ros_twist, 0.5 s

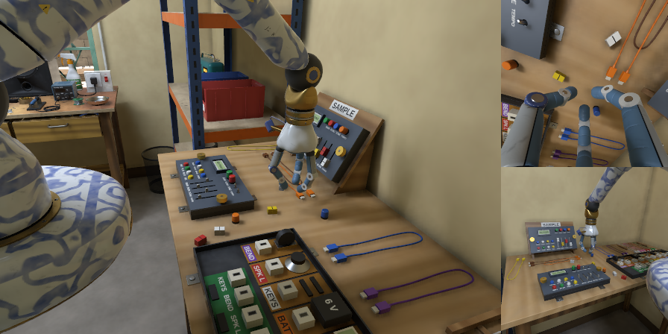R 584 126 69, 0 1 -100, 99 -16 0, 26, tips 0 -21 146, 18 10 146, -18 10 146. Base. Camera 269 -465 426, 30 85 -43, 95 -32 1

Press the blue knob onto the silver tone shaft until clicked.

twist: {linear: {x: 0.103, y: -0.106, z: -0.043}, angular: {x: -0.01, y: 0.00, z: 0.02}}
gripper: {position: 0.026}
thumb: {thumb_x: 0.000, thumb_y: 0.000, thumb_z: 0.000}
index: {index_x: 0.000, index_y: 0.000, index_z: 0.000}
middle: {middle_x: 0.000, middle_y: 0.000, middle_z: 0.000}
cmd_vel: {linear: {x: 0.000, y: 0.000}, angular: {z: 0.000}}
